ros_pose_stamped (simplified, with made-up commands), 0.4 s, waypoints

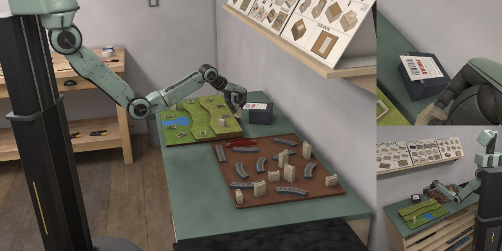R 648 449 113, 10 9 -99, 77 63 14, 3, tips 19 41 148, 22 73 150, 8 54 76, -14 52 67. Base. Camera 983 -1353 876, -28 86 -42, 96 28 -6
pose: {position: {x: 0.6483, y: 0.4495, z: 0.1129}, orientation: {x: 0.428, y: 0.901, z: 0.062, w: 0.029}}
gripper: {position: 0.0034}
thumb: {thumb_x: 0.0192, thumb_y: 0.0411, thumb_z: 0.1481}
index: {index_x: 0.0216, index_y: 0.0729, index_z: 0.1499}
middle: {middle_x: 0.0082, middle_y: 0.0541, middle_z: 0.0759}
ring: {ring_x: -0.0139, ring_y: 0.0521, ring_z: 0.0673}
base: {forward: 0.0000, left: 0.0000, turn_left: 0.000}

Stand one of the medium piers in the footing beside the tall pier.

pose: {position: {x: 0.5247, y: 0.5588, z: 0.1153}, orientation: {x: 0.486, y: 0.872, z: 0.056, w: 0.032}}
gripper: {position: 0.0000}
thumb: {thumb_x: 0.0213, thumb_y: 0.0527, thumb_z: 0.1446}
index: {index_x: 0.0226, index_y: 0.0609, index_z: 0.1458}
middle: {middle_x: 0.0081, middle_y: 0.0539, middle_z: 0.0761}
ring: {ring_x: -0.0139, ring_y: 0.0522, ring_z: 0.0674}
